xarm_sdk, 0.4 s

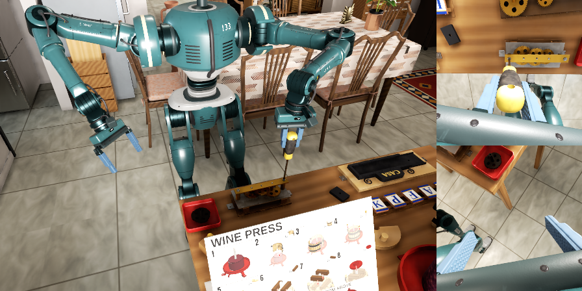R 339 -351 177, 36 37 -86, 71 -71 -1, 110. L 491 159 240, -1 0 -100, -22 -98 0, 33. Base. Camera 1154 -261 816, -76 21 -61, 28 96 -1
right.set_servo_cartesian([338.6, -351.1, 176.9, -179.4, -30.8, 44.7])
right.set_gripper_position(850)
left.set_servo_cartesian([491.0, 158.9, 240.0, 180.0, 0.7, -12.6])
left.set_gripper_position(252)
base.move(0.0, 0.0, 0.0)

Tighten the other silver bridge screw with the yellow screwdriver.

right.set_servo_cartesian([338.7, -351.2, 177.0, -179.4, -30.8, 44.7])
left.set_servo_cartesian([491.2, 158.9, 246.4, 180.1, 0.2, 26.5])
left.set_gripper_position(0)
base.move(0.1, -0.1, 0.0)
